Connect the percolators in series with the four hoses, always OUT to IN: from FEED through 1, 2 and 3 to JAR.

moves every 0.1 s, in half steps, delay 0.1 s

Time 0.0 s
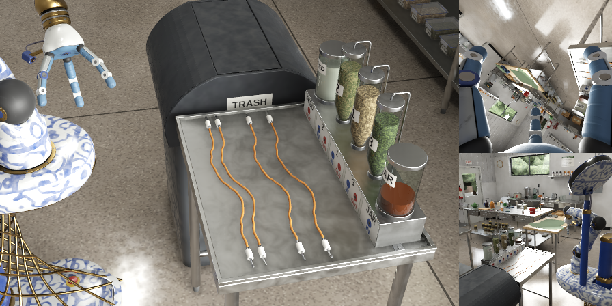C540 R426693529531570436572526564142t500418647i571541647m429541647e329660591

hold
R502500501t500506500i495497500m505497500
R503502503t500512500i490494500m510494500
R503504503i490494500m510494500
Rt500509499i491495499m509495499
Rt500506500i491495500m509495500
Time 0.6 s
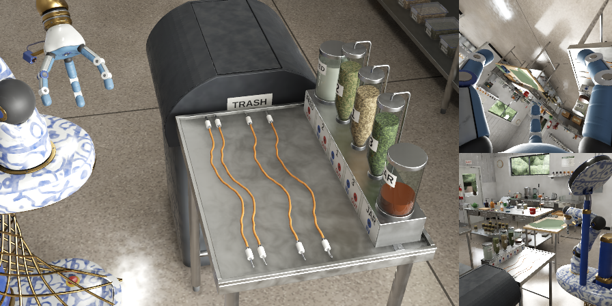C540 R426694530531570436572526564127t500429647i562536647m438536647e329660591

Rt500505500i490495500m510495500
Rt500506500i490494500m510494500
Rt500507500i490494500m510494500
Rt500508500i490494500m510494500 B505500500
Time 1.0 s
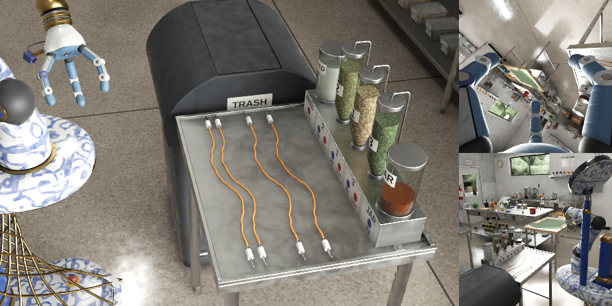C540 R426694530531570436572526564105t500436647i551530647m449530647e329660591

Rt500508500i490494500m510494500 B513500500
R504500501t500508500i490494500m510494500 B522499501
Rt500508500i490494500m510494500 B530499501
Rt500509500i489494500m511494500 B537499501
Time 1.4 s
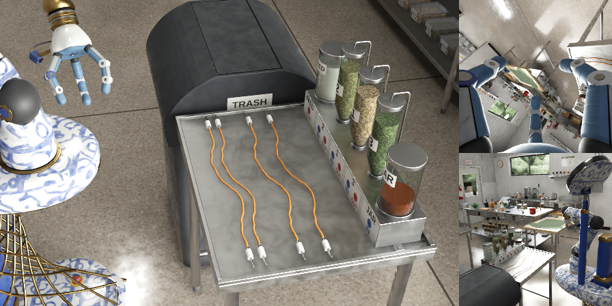C540 R431694530531570436572526564081t500446647i540523647m460523647e334660591

Rt500509500i489494500m511494500 B542499502
Rt500512500i489494500m511494500 B546499502
Rt500512500i495497500m505497500 B547499502
Rt500512500i495497500m505497500 B548499502
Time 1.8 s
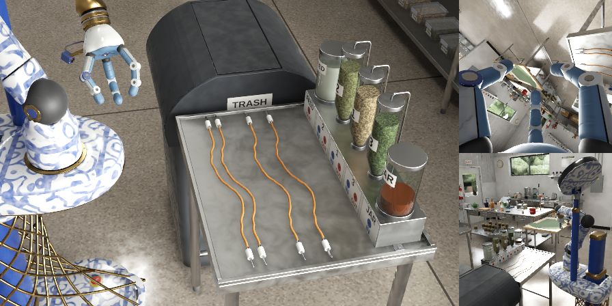C540 R449694530532570436572526565055t500457647i527516647m473516647e352660591

Rt500512500 B547499502
Rt500505498i492495497m508495497 B544499501
Rt500516494i478487489m522487489 B539500501
Rt500503500i501500500m499500500 B533500501
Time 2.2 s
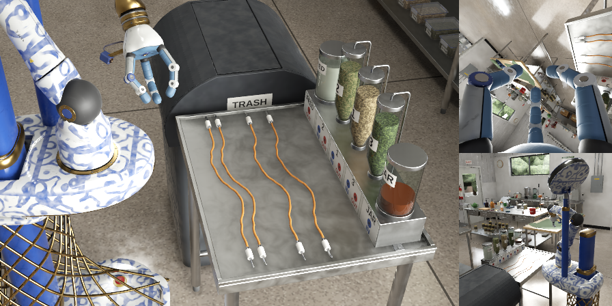C540 R470694531532570436571526565037t500471646i522513647m478513647e372660591

Rt500509498i492495496m508495496 B526499501
Rt500496503i512507505m488507505 B518499501
B509500500
hold
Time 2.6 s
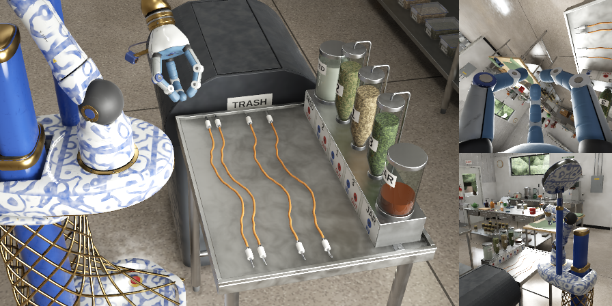C540 R482694532532570437571526565019t500479644i514508643m486508643e384660591

hold
hold
hold
hold
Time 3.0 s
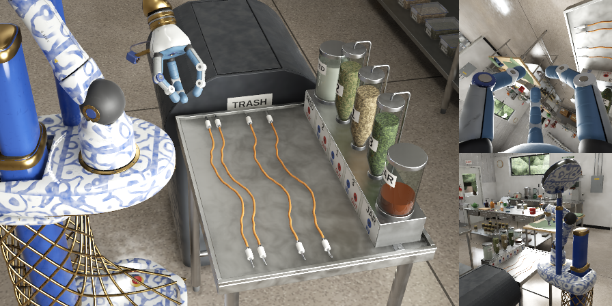C540 R482694532532570437571526565035t500475646i522513646m478513646e384660592

hold
R502500499
R509500502499496502500
R522502506498490509500
R536506511495484514500e530480490
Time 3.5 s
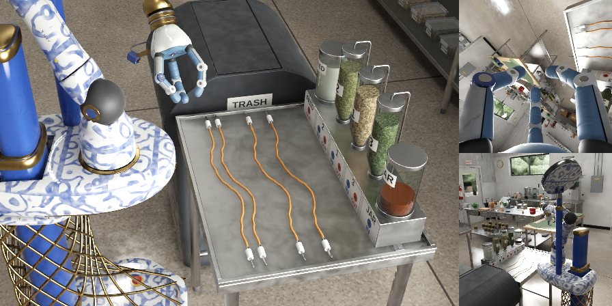C540 R483694532532570437570527566035t500474646i522513646m478513646e385659591

R552512515495478518500e540476487
R564516522494472522500e553470481
R578524529493464527500e564466475
R589532538494458531500e575466471
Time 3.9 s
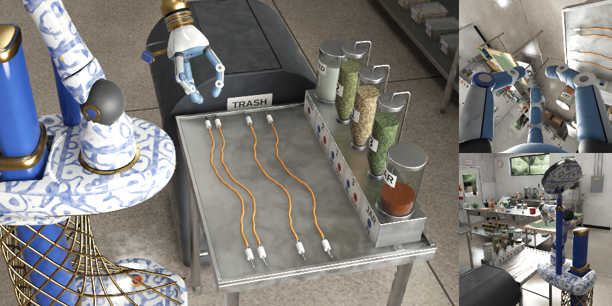C540 R494696535532572439555539574035t500474646i522513646m478513646e394654588

R598544548494452533500e589468468
R605556559495446535500e599472467
R607570573497440536500e609478466
R606584587500434537500e617488464
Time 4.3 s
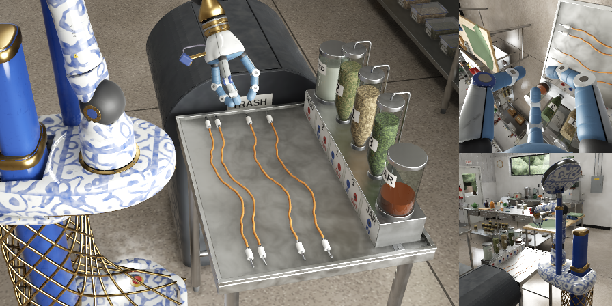C540 R514706546533577446515552584035t500474646i522513646m478513646e413647581

R601594599504432536500
R592604612507430535500
R581614623511428534500
R567618633515426531500e631532473
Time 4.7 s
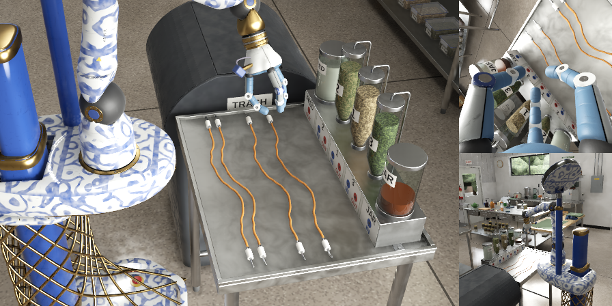C540 R536726567532587463460548578035t500474646i522513646m478513646e441646574

R553618641518428528500e629546471
R537616643523430525500e622558477
R523612645527432522500e614566484
R510604642528438519500e606572488
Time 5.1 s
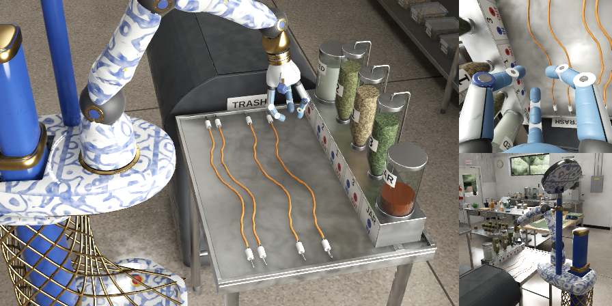C540 R548752598523597489416526549035t500474646i522513646m478513646e469656569

R497594635529444517500e595578491
R489582627530450513500e583582492
R484570616532458510500
R481560605531464508500
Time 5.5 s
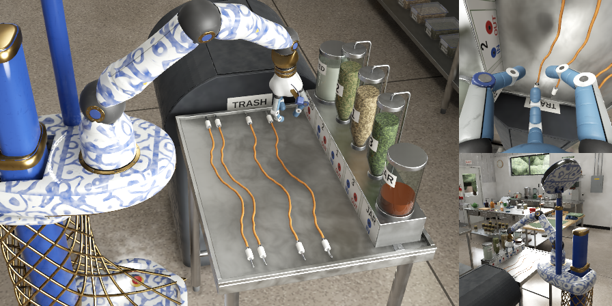C540 R547773628508599515401507512035t500474646i522513646m478513646e491673568

R481550590529468507500
R481540576524474506500
R484532562522480504500
R486524547517486502500
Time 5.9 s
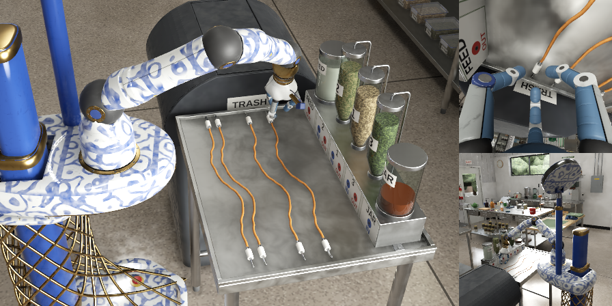C540 R543785648496594534401500488035t500474646i522513646m478513646e502689569

R488516532513490501500
R493508521509494502500
hold
hold
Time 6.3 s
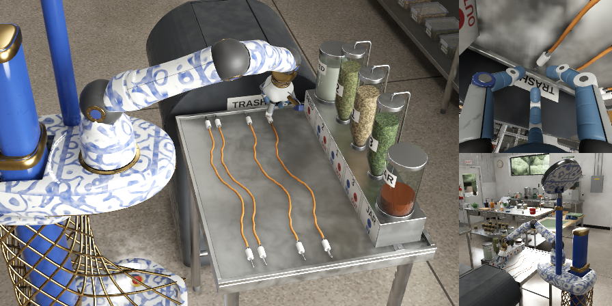C540 R540789657491590542402500480035t500474646i522513646m478513646e505696569

hold
hold
R495520491
R491540482498502499500
R493546483
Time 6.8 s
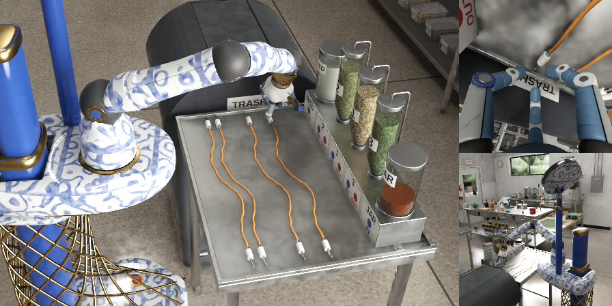C540 R540790656491590543402500480035t500474646i522513646m478513646e506697568

R495540491500500500500t500502500i498499500m502499500
R497528497t500504500i496498500m504498500
R499518498t500504500
R500516500t500504500i498498501m504498500
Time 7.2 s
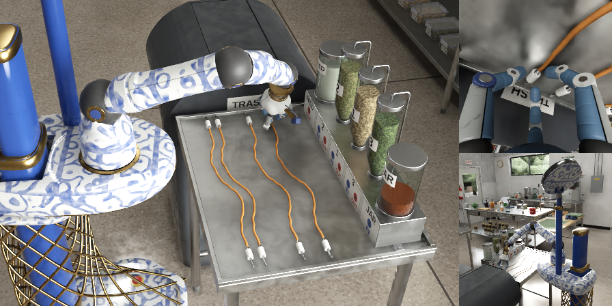C540 R539799654492590542402500481031t500476646i520512646m479512646e507700568

R501516502t500504500i499499502m504498500
R501518502t500504500i501499503m504498500
R501518502t500504500i503499503m504498500
R498520501t500504500i503498503m504498500
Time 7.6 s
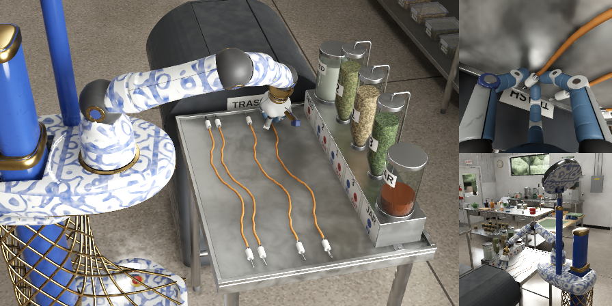C540 R539800653492590542402501481018t500481646i510509643m483510646e507701568

Ri502498503m500499500
Rt500499500i506500502m501499499
Rt500513494i490491493m518489489
Rt500527484i475482477m534481473
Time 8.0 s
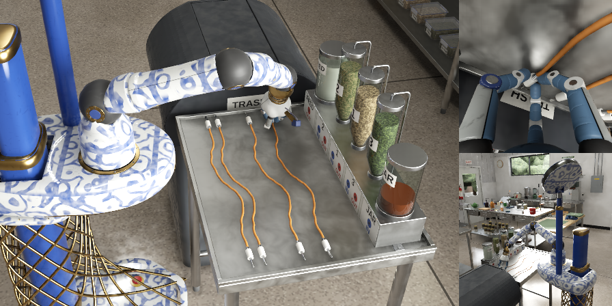C540 R540800653493590543402502481015t500483646i507508644m485509647e507701568

Rt500535476i467477465m539477461
Rm533478465
Ri469479467
hold
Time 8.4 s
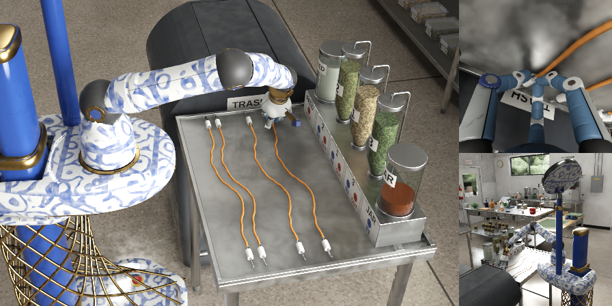C540 R540801654494590543402502481006t500484644i505506642m495508643e508701568

R494510500497502505500
R494494500497506505500
R496482499499514504500
R498476501501526502500t500531479i470479469m530477468
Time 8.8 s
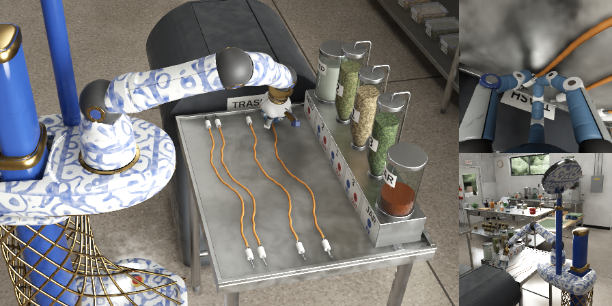C540 R539800653493590542402501483006t500485644i505506642m495508643e507700568

R500480500500534500500t500527484i475482476m525480475
R500484500498538501500t500523487i479484481m521482480
R502484499499538502500t500527484i475482477m525480476
R504484499500538500500t500530480i472481471m528479470
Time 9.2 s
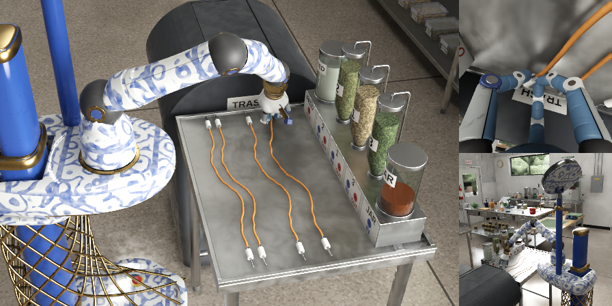C540 R540796654503590543400500506006t500485645i505506642m495508643e503691571

R505488497500538500500t500533477i469479467m531477466
R507490496500538500500t500530480i472481471m528478470
R510490497498538501500i472480471
R510492497498538501500t500527482i475482475m526480474
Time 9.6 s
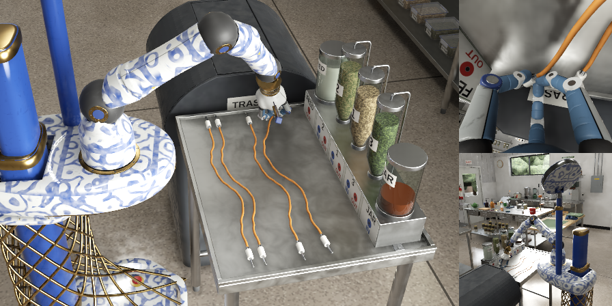C540 R541793653515590541406500534006t500485645i505506642m495508643e497682578

R512496497499538498500t500527483i475482476m525480475
R514498496499538498500m526480474
R514500496498540501500m525480475
R514502498498540501500t500530480i472480471m528478470
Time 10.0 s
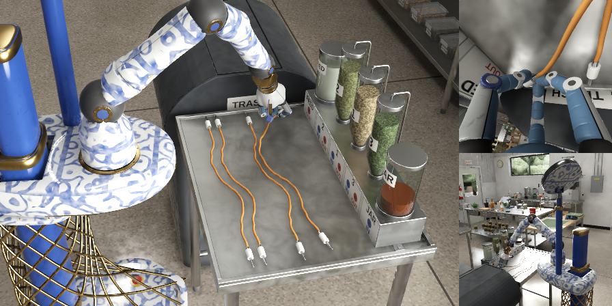C540 R544792652526590535420500559006t500485645i505506642m495508643e491676590

R513504501498538501500t500533476i469479466m531477465
R513506503499538498500t500533477
R513506503499538498500i469479467
R511506503498538499500
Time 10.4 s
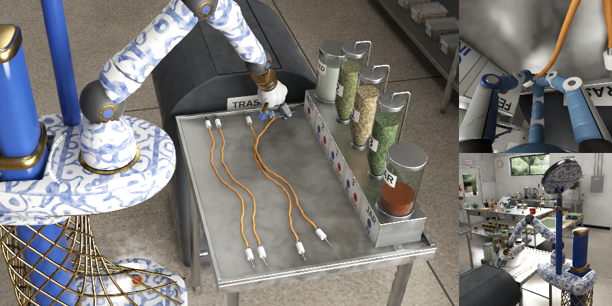C540 R547793652535590526440500580006t500485645i505506642m495508643e485674603

R511506503498534501500t500531478i470479468m530477467
R509506502500528500500i471479469m529477468
R506506500499518498500t500528482i474481474m526479473
R502502501499508498500t500523486i478484481m522482480
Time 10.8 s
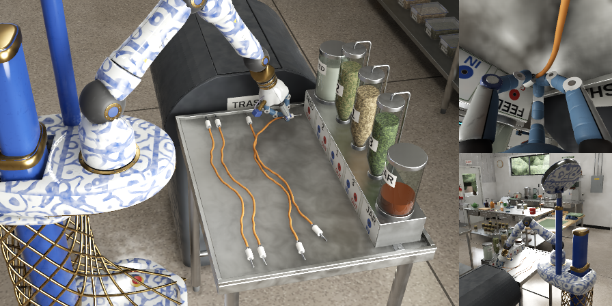C540 R550794653540590517462500592006t500485645i505506642m495509643e479676614

hold
R499500498
Rt500524486
hold
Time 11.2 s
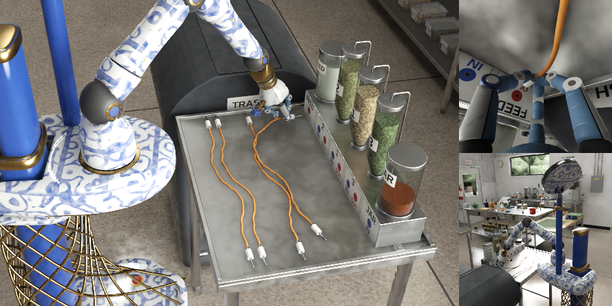C540 R550794653541590515465500594006t500485645i505507643m495509643e478677616

hold
R507492504
R516484512499502502500
R521484515
R520492511i478484480
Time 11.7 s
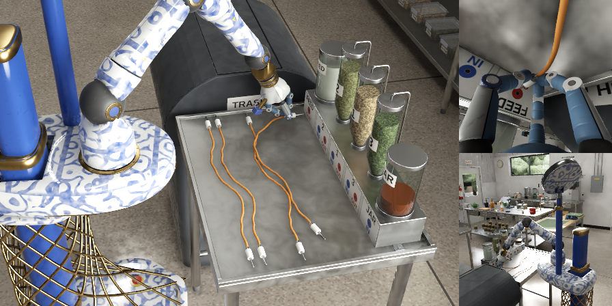C540 R552793654541590515466500594006t500485645i505506643m495508643e479677616

R519496507
R520498505
R522498506
R526500505
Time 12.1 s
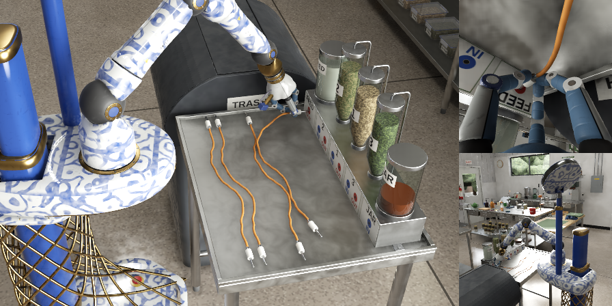C540 R556792656541590514466501594006t500485645i505506643m495508643e481679616

R529500507
R534498510t500527483i474482476m525480475
R536500509502500499500t500530480i471480471m528478470
R539500508t500533476i467478465m530477465
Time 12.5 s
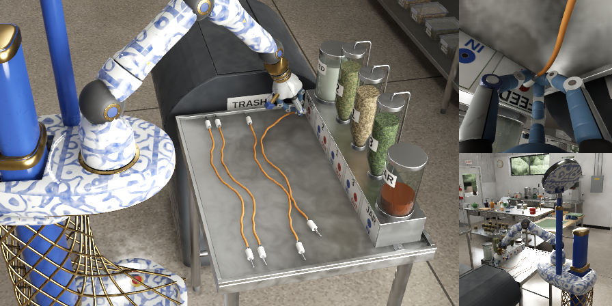C540 R560792657540591514466501594006t500485645i506507643m496508643e484682615

R531502508
Rt500532477m529476466
R522500504
hold
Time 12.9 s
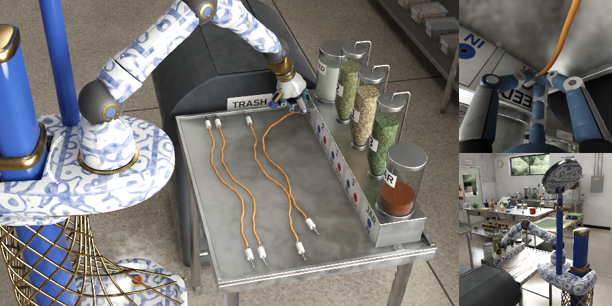C540 R563792658539591514467500594006t500486644i507507643m497509643e486684615

hold
R513500503
R504500501
R498500499
R495500497i468478466m530476465
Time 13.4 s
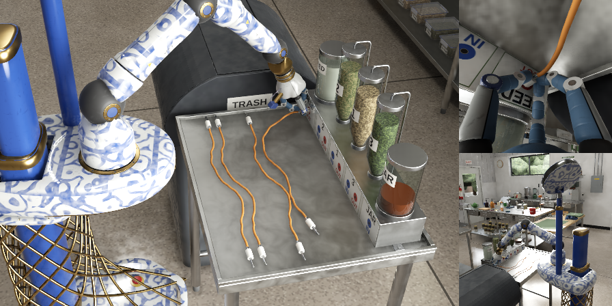C540 R563792658540591514467500594006t500486644i506507643m496509643e485683615

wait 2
Rm531477465
R500500500t500526483i474482475m525481474
R498500501t500511495i492492493m508491492
R496500499t500496501i510502503m490502502
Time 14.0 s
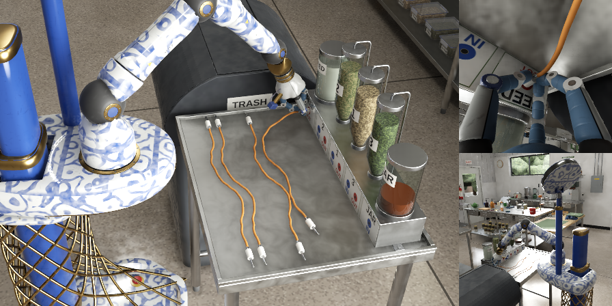C540 R563792658541590515466500594006t500485644i506507643m496509643e485683615

R493498498t500493502i514504504m487504503
R489496497t500494502i514504504m489503503
R486488495t500493502i516504504m490502503
R482480495t500497501i510503502
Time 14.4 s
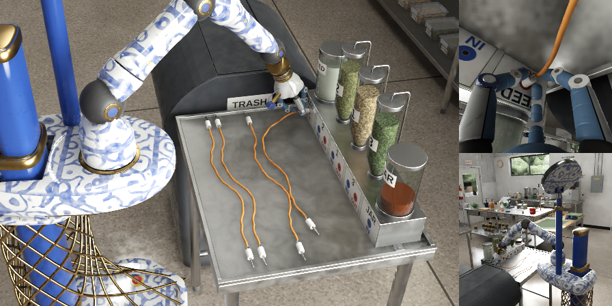C540 R561791657540590515466500594024t500479646i517510646m485512646e484682615

R471464493500504500500t500496500i505502500m494501500
R461454488498510501500i500501499
R460452465498522501500m497501500
R465460441500532500500
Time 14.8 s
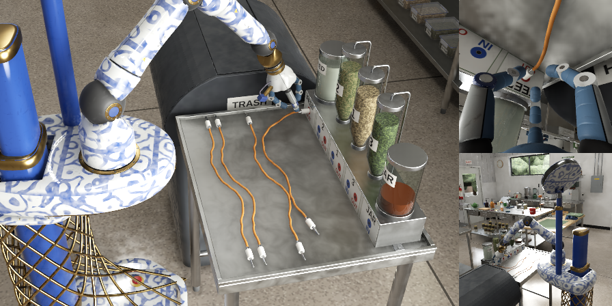C540 R554783655541590512471500596035t500475647i523513647m479512646e478675614

R482478420500536500500
R502496406498538501500
R511504402498538501500e492494500
R510506400498538501500e498498499
